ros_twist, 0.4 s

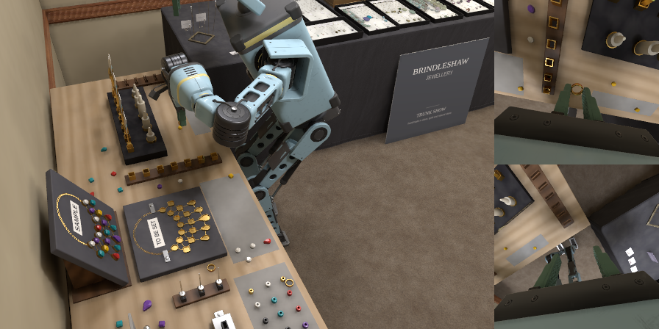R 346 -313 297, 1 0 -100, -18 -98 0, 61. L 393 234 145, -1 0 -100, 16 -99 0, 22. Base. Camera 432 1420 1033, -16 -71 -68, -98 21 2

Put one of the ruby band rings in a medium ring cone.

right_twist: {linear: {x: 0.000, y: 0.000, z: 0.000}, angular: {x: 0.00, y: 0.00, z: 0.00}}
right_gripper: {position: 0.061}
left_twist: {linear: {x: 0.116, y: -0.206, z: 0.019}, angular: {x: 0.00, y: 0.00, z: 0.00}}
left_gripper: {position: 0.000}
cmd_vel: {linear: {x: 0.000, y: 0.000}, angular: {z: 0.000}}
